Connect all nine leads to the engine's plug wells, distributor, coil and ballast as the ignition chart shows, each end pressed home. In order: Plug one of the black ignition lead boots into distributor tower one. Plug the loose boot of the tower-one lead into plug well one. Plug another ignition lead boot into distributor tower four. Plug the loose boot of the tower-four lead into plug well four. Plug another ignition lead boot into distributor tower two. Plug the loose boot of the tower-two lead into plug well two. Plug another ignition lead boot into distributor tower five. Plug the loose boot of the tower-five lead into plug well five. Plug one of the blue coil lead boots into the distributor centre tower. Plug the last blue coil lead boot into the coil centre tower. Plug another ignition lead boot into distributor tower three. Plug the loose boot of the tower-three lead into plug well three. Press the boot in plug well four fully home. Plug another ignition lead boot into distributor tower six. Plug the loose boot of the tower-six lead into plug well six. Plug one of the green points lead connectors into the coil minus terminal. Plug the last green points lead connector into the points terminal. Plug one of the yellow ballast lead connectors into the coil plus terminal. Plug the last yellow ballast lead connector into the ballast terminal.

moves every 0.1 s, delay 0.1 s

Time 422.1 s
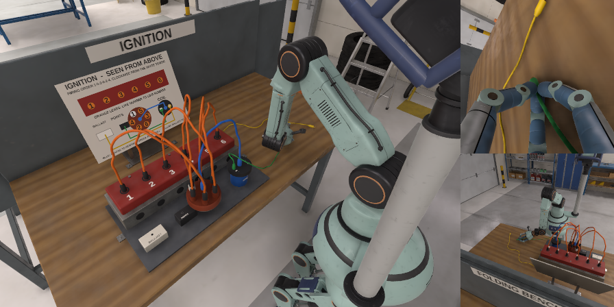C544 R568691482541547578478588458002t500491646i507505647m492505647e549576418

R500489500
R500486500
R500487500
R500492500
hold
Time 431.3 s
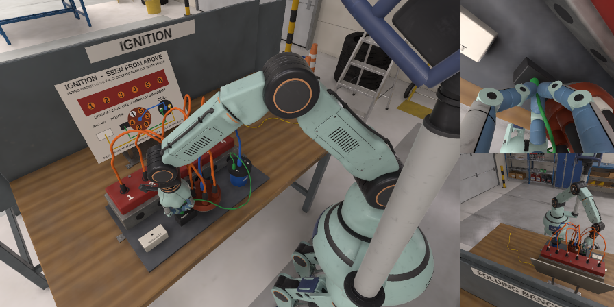C544 R461678368504599516560485579001t500491646i507505646m493506646e528565361

Rt500510495i486491491m513491491
Rt500511495m514490491
R501504501t500511494i484490490m515490490
R501502501t500512494i483489489m516489489
R500500500t500513493i482488488m517489488
R500499500t500509496i487491492m513491492
R500499500t500505498i492494496m507494496
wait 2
Ri493495495m507495495
Rt500502498i497498497m503497497
Rt500495500i505502499m496502499
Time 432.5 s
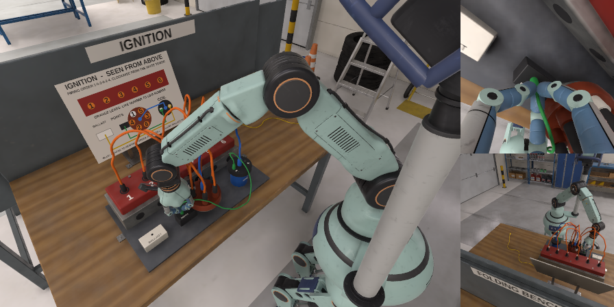C544 R461677368504599516560484579001t500490647i507505647m493505647e528565361

Rt500490500i510505500m491505500
Rt500490500i510505500m490505500
hold
Rt500498500m497501500
hold
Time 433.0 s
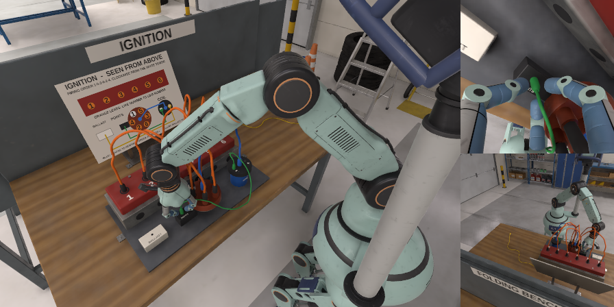C544 R461677368504599516560484579023t500480646i517510646m483510646e528565361

R500499500
R499495498
R498490496
R497483494
R496478491
R495475490
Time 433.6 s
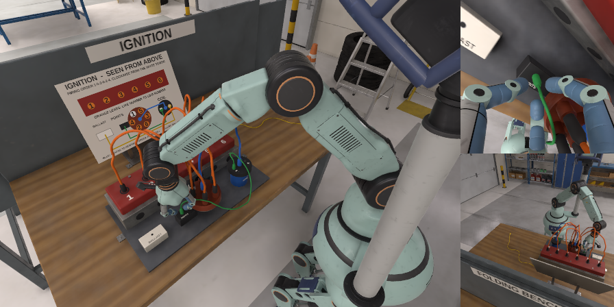C544 R460673367504599516560484579024t500480646i518510646m483510646e529563361

R495477491
R497486495
hold
hold
hold
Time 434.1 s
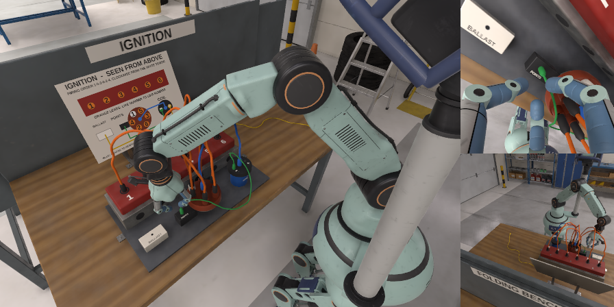C544 R458664363504599516560484579024t500480646i518510646m483510646e532561359

R500486494499499500500t500495500i504503500m496503500
R503472487499496500500
R516467482498491501500
R531470481496486502500
R541474484495483502500
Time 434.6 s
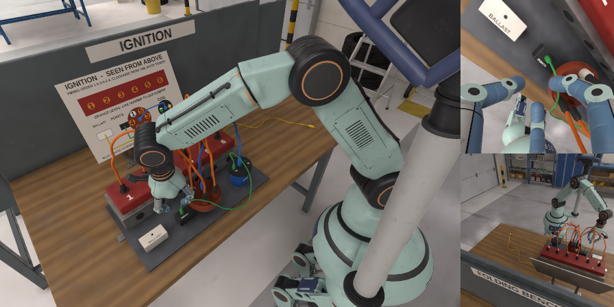C544 R463653357502599514552487584033t500475646i521513646m479512646e537555358

R545481490496482502500
R547488498496482501500
R548493506496482500500
R549498516497483499500
R548502524498484498500
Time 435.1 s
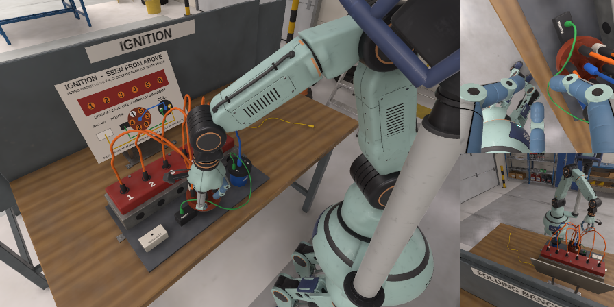C544 R491645356495600505518496598034t500475646i521513646m479513646e568539362

R542506530498486497500
R538509535498487497500
R537511539499489496500
R535511540499490496500
R533511541499491496500
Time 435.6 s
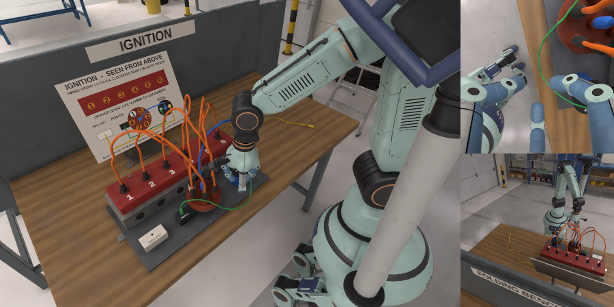C544 R510649373498600501496499600034t500475646i521513646m479513646e580536364

R532510542499491496500
R530510543499491497500
R530511544499490497500
R531511544500490497500
R531510545500490497500
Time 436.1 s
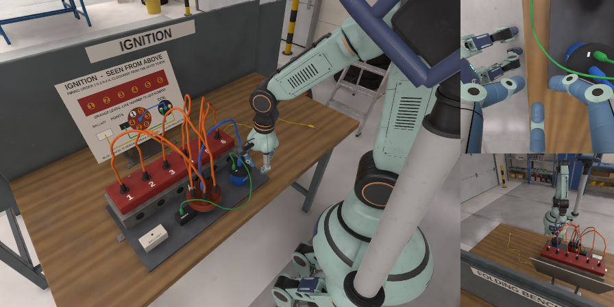C544 R528655396503600497478503597034t500475646i521513646m479513646e583535366

R530509545500490498500
R529509545500490498500
R530510545500490498500
R530510545501489498500
R530509544501489499500
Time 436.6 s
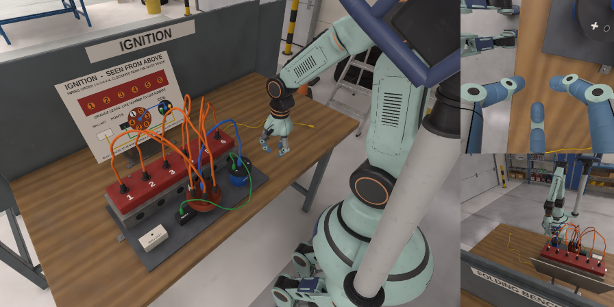C544 R546660422506600496457506590034t500475646i521513646m479513646e579537374

R531509544501489499500
R531509544501489499500
R531509544501489499500
R532509544501489499500
R532509544501489499500
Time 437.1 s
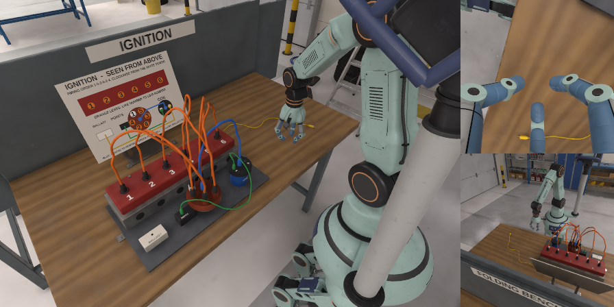C544 R563665445506600497439506579034t500475646i521513646m479513646e578542389

R532509543501489500500
R533509543501489500500
R534509543501489501500
R534509542501489501500
R535510542501490502500
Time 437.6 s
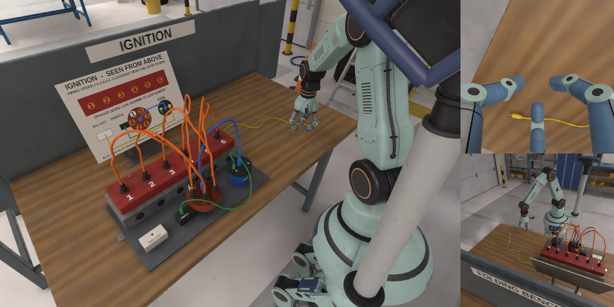C544 R581670468504600499424504565034t500475646i521513646m479513646e582549405

R535510541501490502500
R534509540501490503500
R532508537502490503500
R527507531503492503500
R520505523502494502500
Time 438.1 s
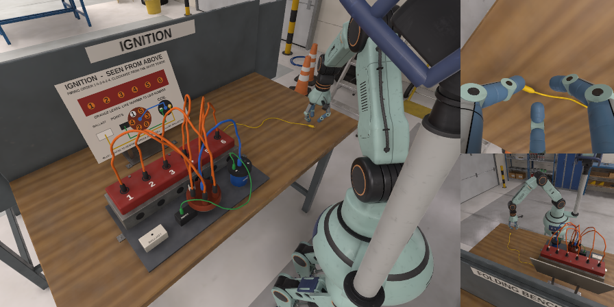C544 R597674487499600500414499551034t500475646i521513646m479513646e590557418

R510502512501496501500
R503501504
R500500501501500500500
hold
B501500500
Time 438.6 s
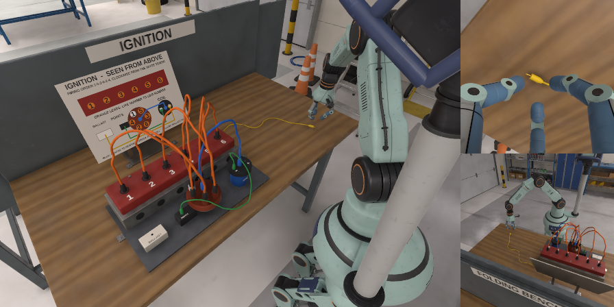C544 R601675492497600502412497547034t500475646i521513646m479513646e593561422

B508497500
B519492500
B526489500
B523491500
hold
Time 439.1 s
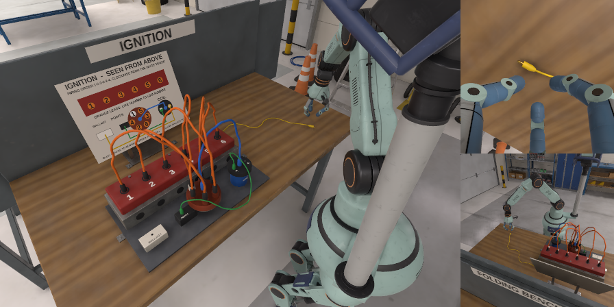C544 R596675500497600502412497547034t500475646i521513646m479513646e590561428

R502498496
hold
hold
hold
hold
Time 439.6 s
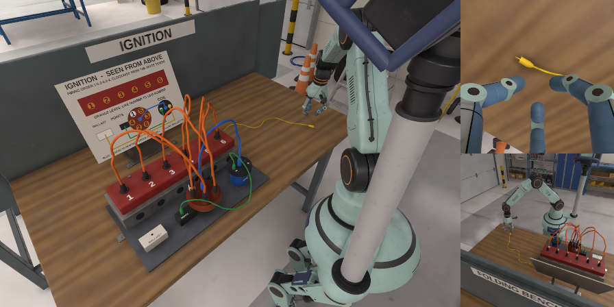C544 R596675500497600502412497547034t500475646i521513646m479513646e588561430

hold
hold
hold
R500511500
R502521500
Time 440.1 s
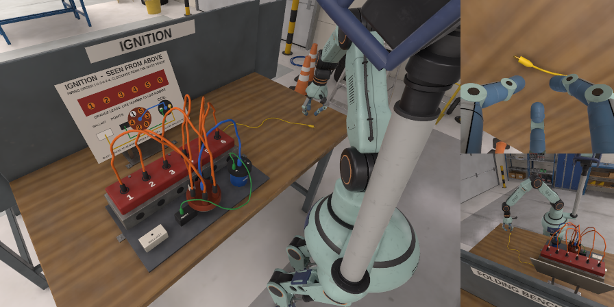C544 R596675501497600502412496547034t500475646i521513646m479513646e588561430

R502526500500501500500
R502523500
R501514499
R500505499
hold
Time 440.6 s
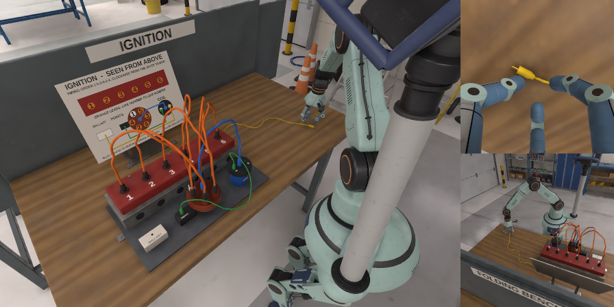C544 R597686500497600502412497548034t500475646i521513646m479513646e589566435

R500500500
Rt500491500i496497501m504497501
hold
Ri495497500m504497500
Rt500498500i496498499m504498499
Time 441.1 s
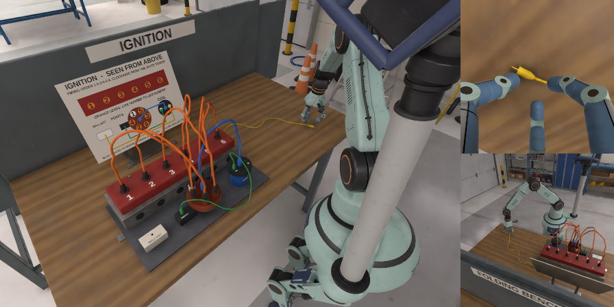C544 R597686500497600502412497548034t500467646i519511647m482511647e589566435

hold
Ri498499500m502499500
hold
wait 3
R502507499499500499500
R504514498
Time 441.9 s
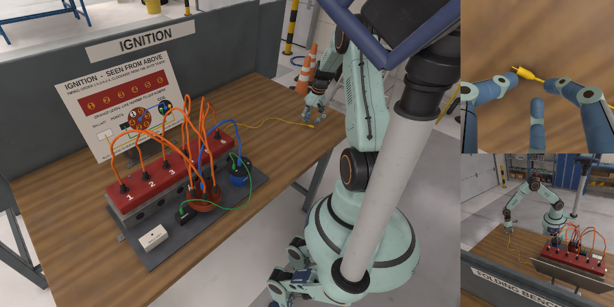C544 R597686500497600502412497548029t500466646i515509647m485509647e589566435

R504514498
R503510499
R501507499
R500506499
hold
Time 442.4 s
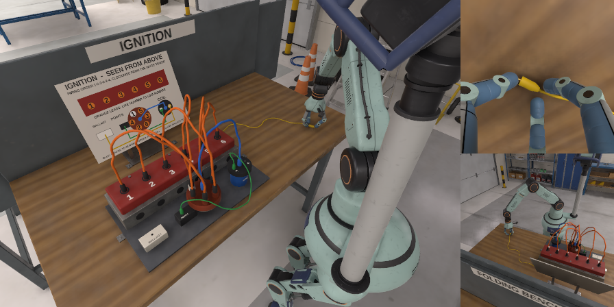C544 R598692499498600501412498548029t500466646i515509647m485509647e589569438

Rt500501501
hold
Rt500502500
Ri496498500m504498500
Rt500501499
R500501500t500500499i496498500
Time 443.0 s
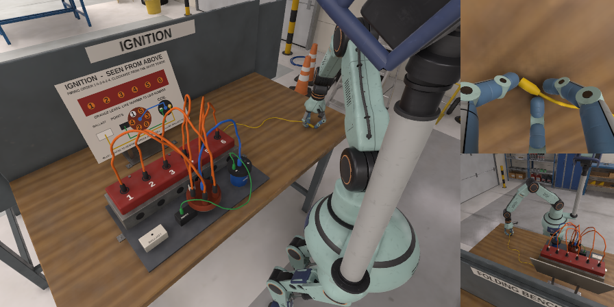C544 R598693499498600501412498548025t500467647i512507647m487507647e589569438

Rt500499499i496498500m504498500
Rt500498499i496497500m504498500
Rt500498500m504498500
Rt500499501m503498500
Ri496498498m503498499
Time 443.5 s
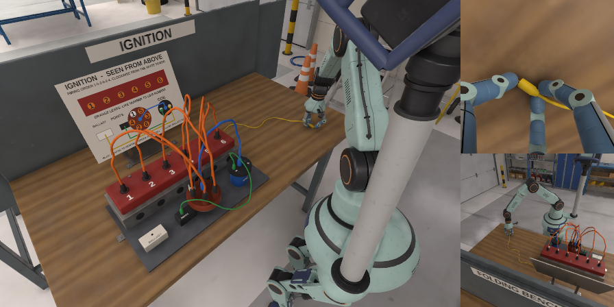C544 R598693499498600501412498548020t500465646i509505648m492505647e589569438

Rt500501501i495498497m504497498
Rt500503501i493497497m505496498
Rt500504501i493498497m506496497
Rt500504500i493498497m507497497
Rt500504499i493499497m507497496
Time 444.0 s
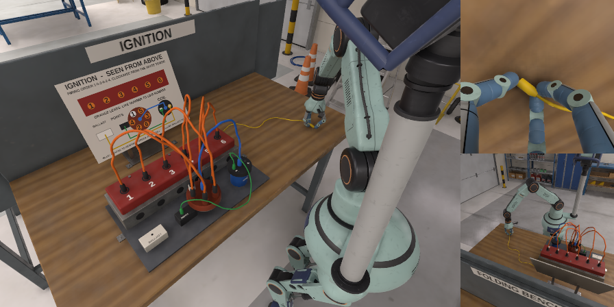C544 R598692499498600501412498548017t500467648i507504647m492504647e589569438

R500501500500500499500t500503498m507498496
R499501501496500494500t500499499i502500501m499501500
R497501502493500488500t500496499
R497500502492500485500t500495499
R497500501492500484500t500499500
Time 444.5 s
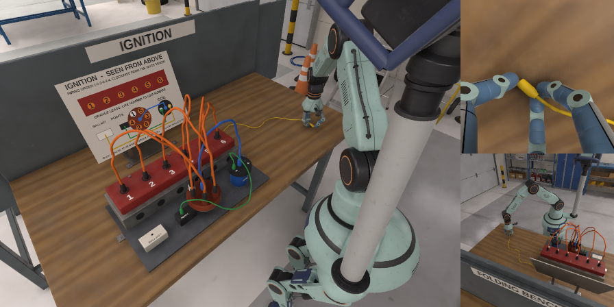C544 R598693500510599494413512547017t500465646i507504647m493504647e586571439

R497500502491500483500
R497501502491500483500t500502501
R498501501491500484500
R498501501492500484500
R497502501492500484500t500501500
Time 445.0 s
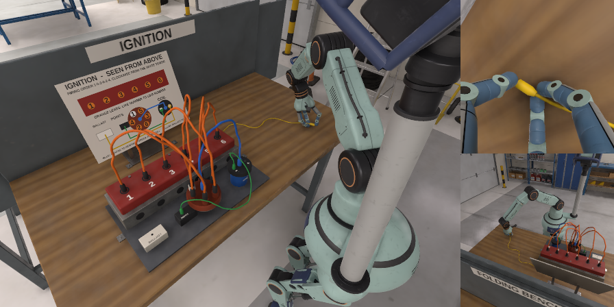C544 R598692500539589478422545543018t500466647i507504647m493504647e578582445

R497502502491499484500
R498501502491499484500
R498501501491500484500
R498502500491500483500
R498503501492500483500
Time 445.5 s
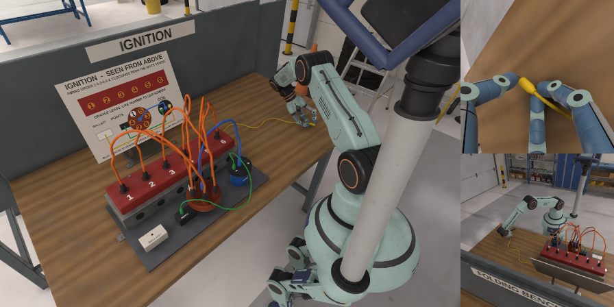C544 R597692500566566464442575531017t500466647i507504647m493504647e569603452

R498503501492500484500
R499502500492500485500
R499501500494500490500
hold
hold
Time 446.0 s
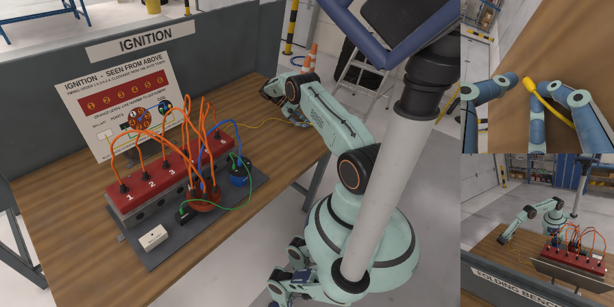C544 R596692500577547457459588522017t500466647i507504647m493504647e565620454

hold
hold
hold
Rt500504502
hold
Rt500504502
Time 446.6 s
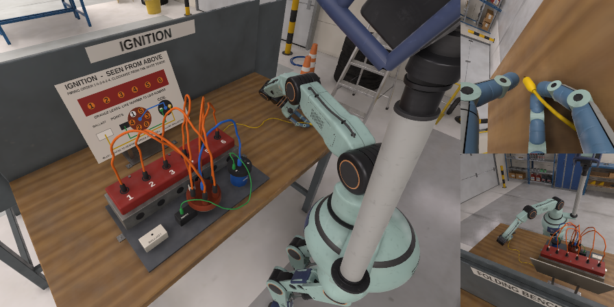C544 R596692500577547457459588522016t500468648i507504647m493504647e565620454

Rt500504502
Rt500505501
Rt500507500
Rt500509499
Rt500509499
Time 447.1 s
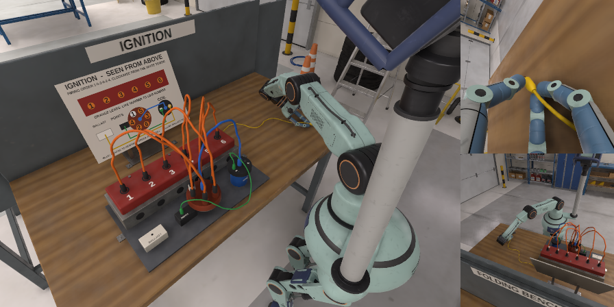C544 R596692500577547457459588522009t500478649i507504647m493504647e565620454

Rt500509498
Rt500509498
hold
Rt500508497m501499500
Rt500509496
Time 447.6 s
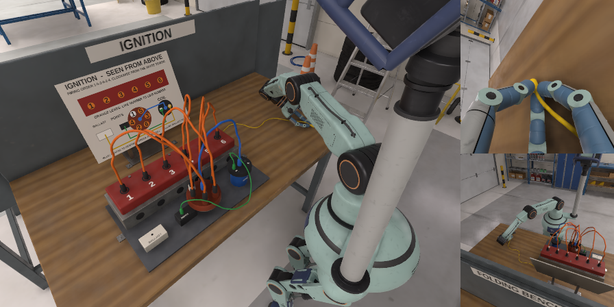C544 R596692500577547457459588522003t500489648i507505647m493505647e565620454

Rt500510495i499499499m502498500
R500499500t500509495m502496499
R500498500i500496498m503495497
R500497500t500506496i500494498m503494497
R500496500
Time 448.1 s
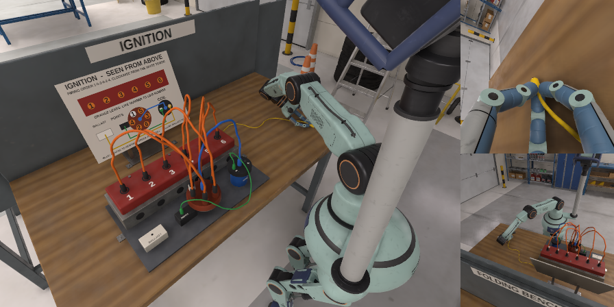C544 R596692500577547457459588522002t500492646i508505647m492506647e565619454

R500493500
R500490500
R500486500
R500485500
R500490500
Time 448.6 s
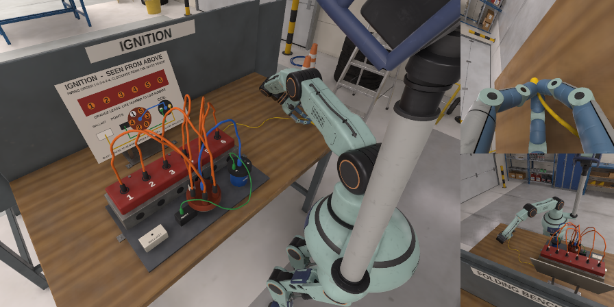C544 R596686500577547457459588522002t500492645i510502647m492505647e565614453

hold
hold
Rt500495499i496503500m502499499
Ri494504500m503499498
Rt500495500i493504500m504499498
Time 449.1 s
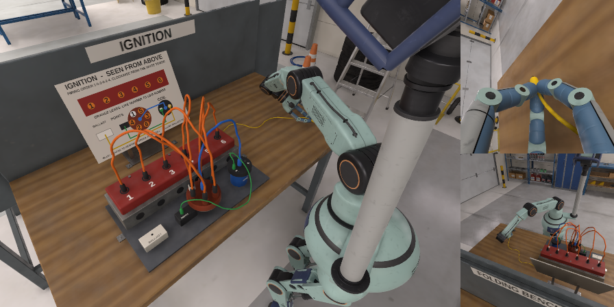C544 R596685500577547457459588522003t500490644i509503647m492504647e565613453

Rt500494501i492503499m506498497
Rt500497501i492502497m508497496
Ri494502498
hold
hold
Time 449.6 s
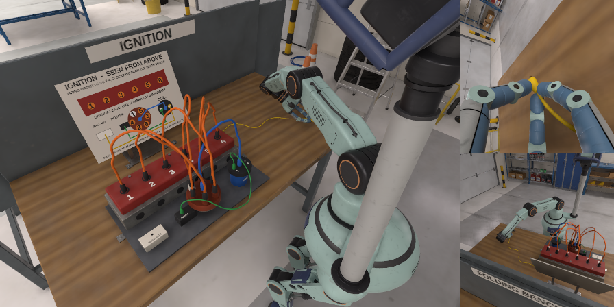C544 R596685500577547457459588522007t500485645i507505648m490506648e565613453

hold
Ri503500500m505497497
Ri504500500
Rm506497497
Ri500500499m505497497
Ri496500498
Ri493500497m503498499
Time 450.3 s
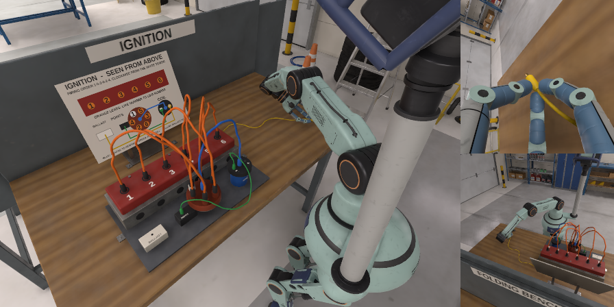C544 R596685500577547457459588522007t500485645i511504648m494504646e565613453

Rt500503501i493501498m502499500
Ri494502499m502500500
Ri494502499m502501500
Rt500503501m502501500
Ri493500497
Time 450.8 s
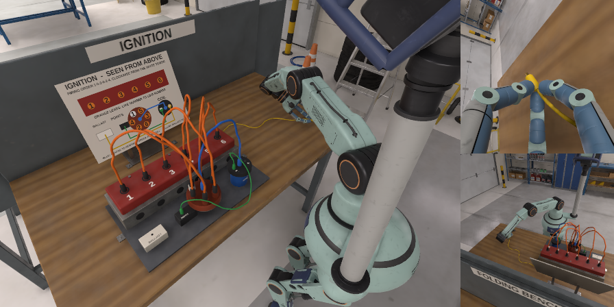C544 R596685500577547457459588522005t500487646i509506648m493505647e565613453

Rt500502500m502499499
Ri493498497
Rt500501499i494498497m501498498
Rt500502499i494497497m501497498
Ri494497497
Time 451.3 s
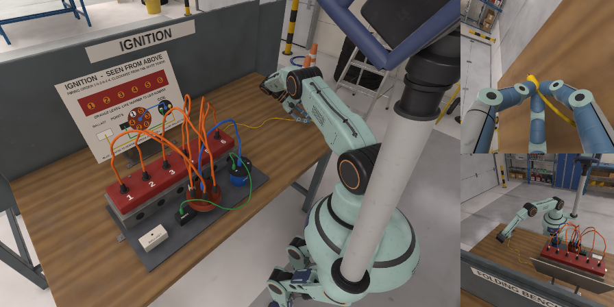C544 R596685500577547457459588522004t500489647i509506648m492505647e565613453

Rt500503500i495496497m503497499
hold
Ri495496497m504499499
hold
R500498500t500504498i495498497m504499498
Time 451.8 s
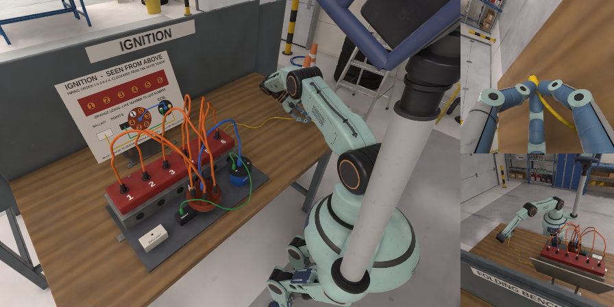C544 R596685500577547457459588522002t500490647i508504648m492503647e565613453

R500491500t500508496i491495494m508496495
R501482500i490495495
R502469500501500500500m508496496
R503459500503502500500t500506497
R505451497505504501500
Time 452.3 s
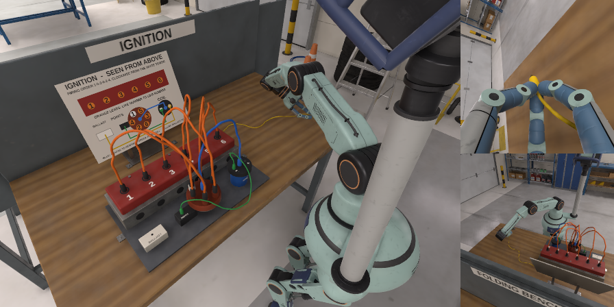C544 R597675500577547458459588523001t500492647i508505648m492504647e566603451

R508447495506505501500
R510446492507506501500
R511446490508507501500
R512446489508507501500
R513448488509507501500
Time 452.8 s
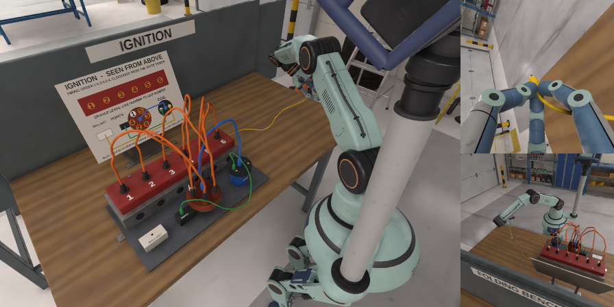C544 R601649497572554457460583538001t500492647i508505648m492504647e570583444

R513448488509507501500
R514447487509507501500
R513448487509506501500
R513447486510506501500
R513448485510506501500
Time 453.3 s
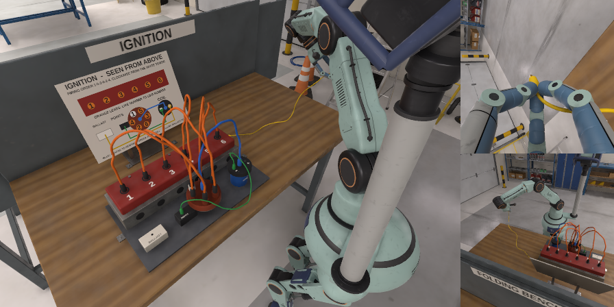C544 R608620490566563459464574557001t500492647i508505648m492504647e577563431

R512448484510506501500
R509449482510506501500
R507448479511506502500
R501450475512505502500
R495455471512505502500
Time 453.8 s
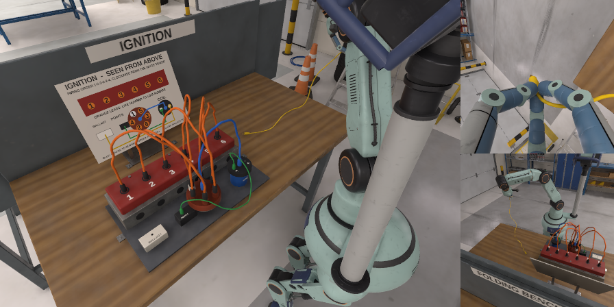C544 R614592480559573466469559574001t500492647i508505648m492504647e581549415

R484463466513504504500
R474474463513503505500
R465490464512502506500
R460506468511501507500
R459520473509501507500
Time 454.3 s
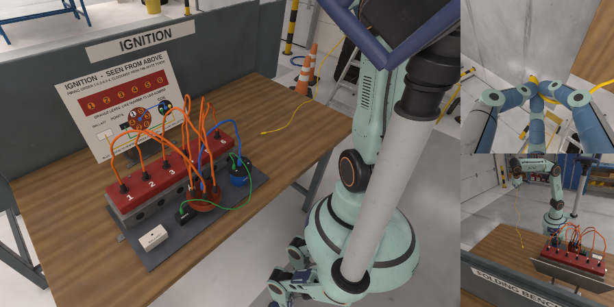C544 R603576462552584482470537588001t500492647i508505648m492504647e581537389

R460528478507500508500
R462535483506499508500
R463539486505499507500
R465541488504499506500
R466542489504498506500
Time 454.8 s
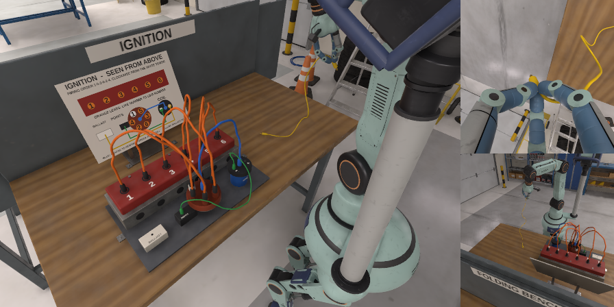C544 R582592451542591495466520592001t500492647i508505648m492504647e582534372

R467543489504498507500
R468543489504498507500
R469544488504498506500
R469544486504498507500
R469544484504498507500
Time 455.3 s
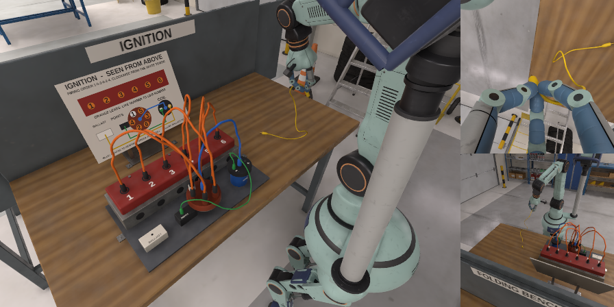C544 R562618444532595505461508592001t500492647i508505648m492504647e584534369

R470544481504498508500
R472542479504498509500
R472541477505499510500
R471538474505499512500
R469536472506499514500
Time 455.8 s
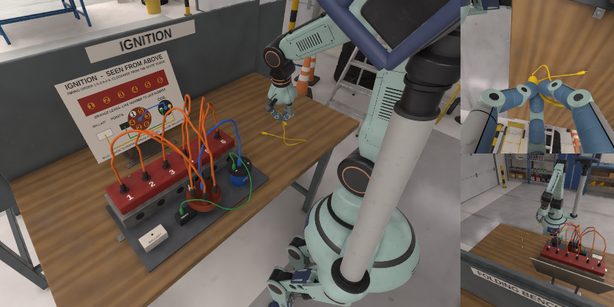C544 R547639435519597513459496591001t500492646i508504648m492504647e584534370

R468530472506499516500
R466523473506499518500
R462518477505500516500
R458515480503500513500
R462512485
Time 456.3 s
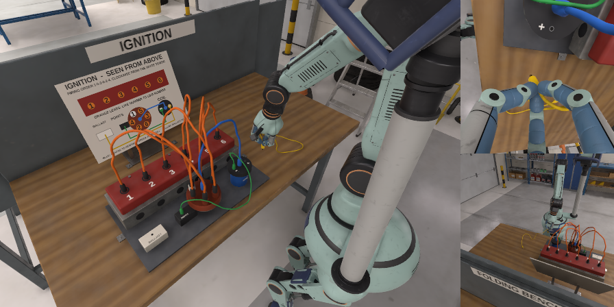C544 R528654421493597525462474589001t500492646i508504648m492504647e585534370

R470509491500499503500
R483506496
hold
hold
R500500500
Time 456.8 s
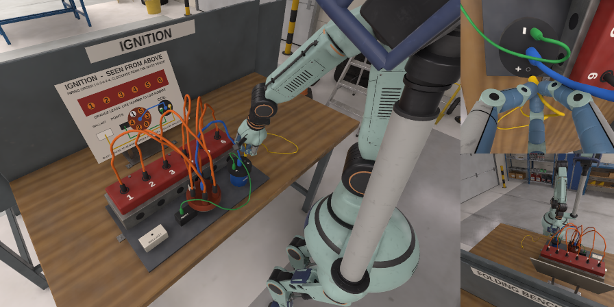C544 R515658416486596526464471589001t500492646i508504648m492504647e578535374

hold
hold
hold
hold
hold
